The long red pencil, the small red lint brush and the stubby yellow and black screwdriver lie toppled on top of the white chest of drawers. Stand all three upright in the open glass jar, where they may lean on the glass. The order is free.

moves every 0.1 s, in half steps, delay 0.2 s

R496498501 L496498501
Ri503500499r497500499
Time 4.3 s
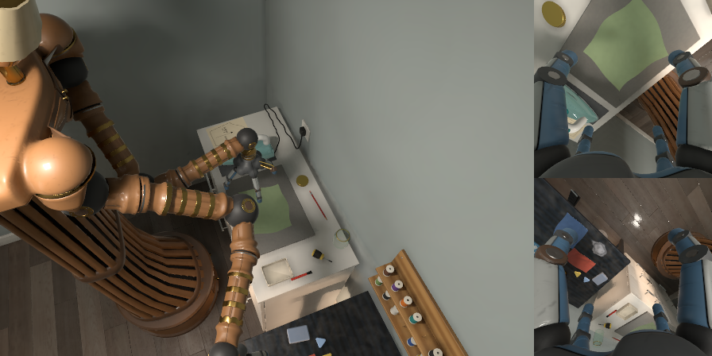C558 R469830279500600500465500594195t500390679i609500679m500609679r391500679e475755382 L478840464500600500535500406195t500610679i610500679m500390679r390500679e385777417

Ri513500494r487500494
Ri523500489r477500489
Ri526500486r474500486
Ri522500486r478500486
Ri516500488r484500488
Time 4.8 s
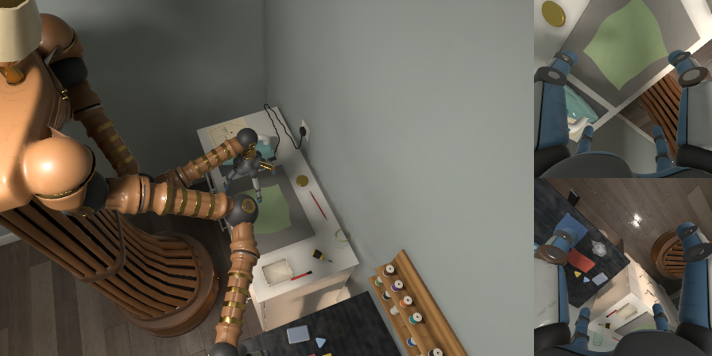C558 R469830279500600500465500594195t500390679i630500670m500609679r370500670e475755382 L478840464500600500535500406195t500610679i610500679m500390679r390500679e385777416

hold
hold
R499498502t500501500 L497498503
R501496506500496500500t500506500m500494500 L496496509501500498500
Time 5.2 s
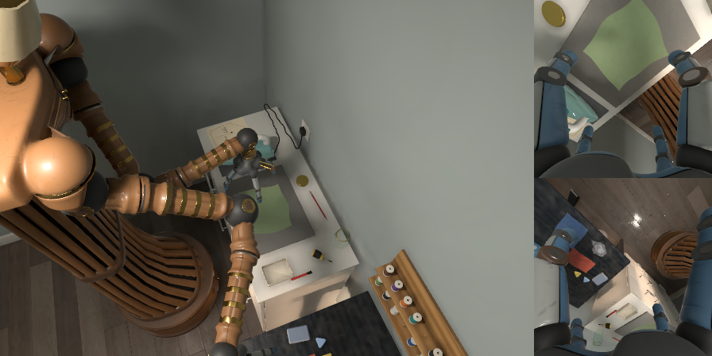C558 R469830279500600500465500594195t500390679i645500658m500609679r355500658e475755382 L478840464500600500535500406195t500610679i610500679m500390679r390500679e385777416

R505496511500490500500t500511500m500489500 L494490516503498497500
R509496520500482498500t500512500m500489500 L489484530505496495500
R517494529498476499500t500509500m500489500 L486478543506494492500
R523494536498470500500t500506500m500489500 L482472554508494492500
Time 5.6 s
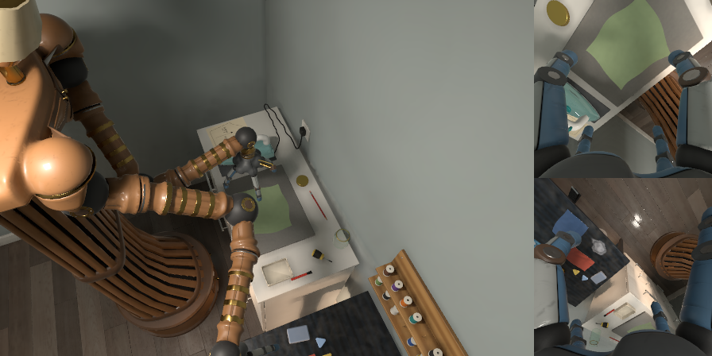C558 R470830280500600500460500592183t500399679i645500658m500601679r355500658e475755383 L478838466501600502536501407195t500610679i610500679m500390679r390500679e384778417

R526494539500466500500t500505500m500489500 L480468560510494491500
R526494541500464500500t500505500m500489500 L480466562512492489500
R526492541500462500500t500507500m500489500 L480466560512492489500
R528492540500462500500t500507500m500489500 L480466560512492489500
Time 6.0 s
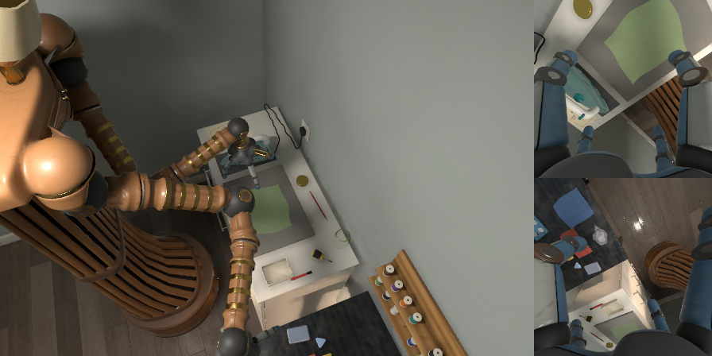C558 R476829289500600499436501577159t500408679i645500658m500587679r355500658e471757393 L474831480509599510542505409195t500610679i610500679m500390679r390500679e380781419

R528494539498464499500t500508500m500489500 L480468562512492491500
R526494541498464499500t500508500m500489500e475518535 L480468562512492491500
R526494541500462500500t500508500m500489500 L480468562512492489500
R526494541500462500500t500508500m500488500 L480468562509492487500
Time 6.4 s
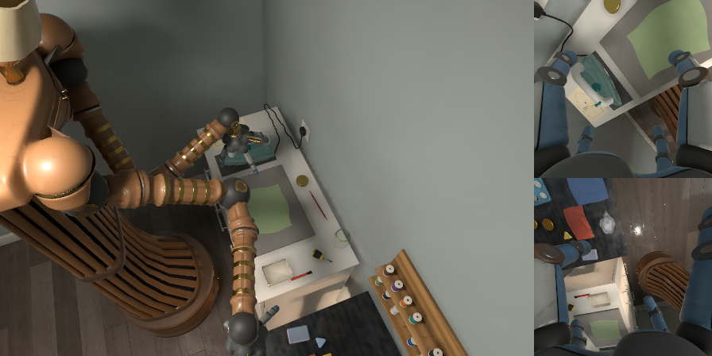C558 R482828296501600498419502559139t500416679i645500658m500576679r355500658e468759400 L471825491515597518547509412195t500610679i610500679m500390679r390500679e378784421

R528494540500464500500t500508500m500488500 L480466560509494487500
R528494540500464500500t500508500m500488500 L480466562512494489500
R528494540500464500500t500509500m500487500 L480468562512492489500
R528494540498464500500t500511500m500487500 L480468562509492487500
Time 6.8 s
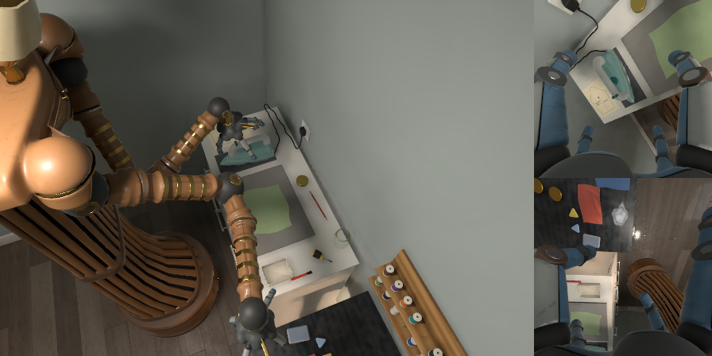C558 R489827305501600497406501534116t500426679i645500658m500562679r355500658e463762407 L467818505523594526552511415195t500610679i610500679m500390679r390500679e376787424

R526494541498462500500t500512500m500487497 L480468562509492487500
R526494541500462500500t500512499m500487491 L480468562511492487500
R528492540500464500500t500513500m500488488 L478468563511494487500
R526492541498464500500t500513500m500488487e479514515 L480468562511494487500
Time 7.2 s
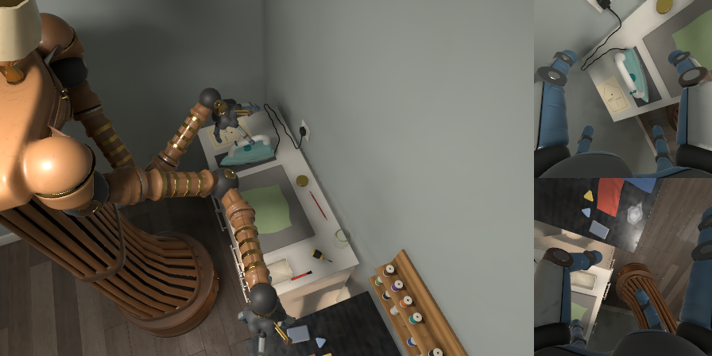C558 R496826315501600496400501502083t500441679i645500658m500544676r355500658e457765414 L464810521530589535559512420195t500610679i610500679m500390679r390500679e375791429

R526494541498464500500t500512496m500488491e477516516 L480468562509492487500
R526494541500464500500t500512490m500489495 L480468562509494487500
R528494540500464500500t500512486m500490498 L480468562509494486500
R528494540498462500500t500512488m500494500 L480468562509494486500
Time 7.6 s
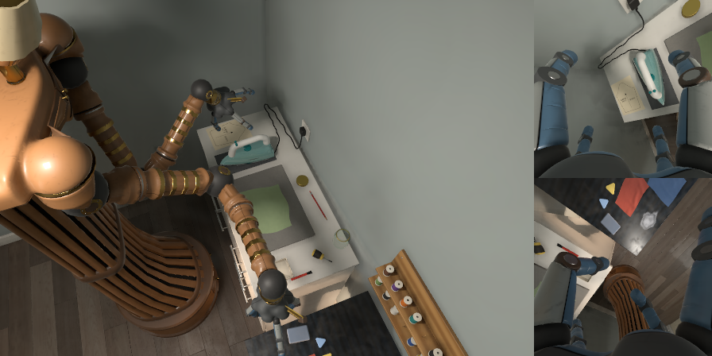C558 R502825323501600495403500478056t500455677i645500658m500532664r355500658e453768417 L460804532535584542563512423195t500610679i610500679m500390679r390500679e375793432

R526494539498462500500t500511493m500495500 L480468562511494487500
R526494541500464500500m500495500 L478468563511494487500
R528492540500464500500t500505499 L480468560509494486500
R528492539498464500500t500504500 L480468562509494486500
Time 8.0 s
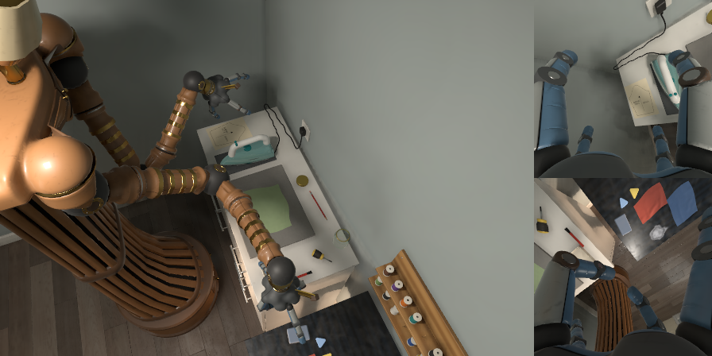C558 R509824332502600495415499448032t500471663i645500658m500523663r355500658e449770420 L456796548542576550568511427195t500610679i610500679m500390679r390500679e376795439

R526494541499462502500t500504500m500499500 L480468562509494486500
R526494541499462502500t500506500 L478468563508494484500
R528492540498464500500t500502499m500498499 L480466562510496483500
R528494540498464500500t500505496i496500503m500491494r504500503 L480468562511496485500
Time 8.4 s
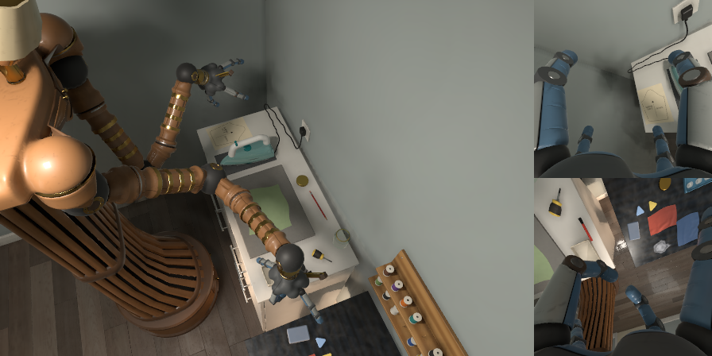C558 R516823341502600494433496426024t500476663i645500658m500520663r355500658e446771422 L453788562547568556572507431195t500610679i610500679m500390679r390500679e378797444

R526494541498464500500t500501499i500500499m500498499r500500499e505480519 L480468562509494486500
R526494541500464502500t500502501i501500499m500502501r499500499e507476521 L480468562508494484500
R529492542499464502500e502490510 L480468560508496484500
R528494539498462500500 L482472554509496486500
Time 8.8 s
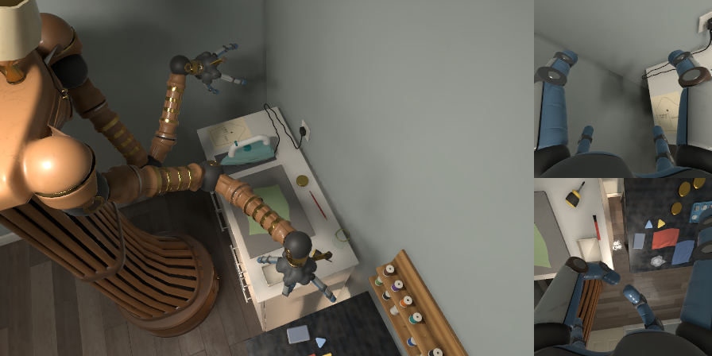C558 R522822349502600493453495412016t500480661i643500659m500515660r357500659e446770424 L450782574551560562575504434195t500610679i610500679m500390679r390500679e380798450

R528494539498462500500 L484476545507496488500
R525494537499464502500 L487482532506498492500
R526494539499464502500 L491488521505500495500
R528494539499464502500
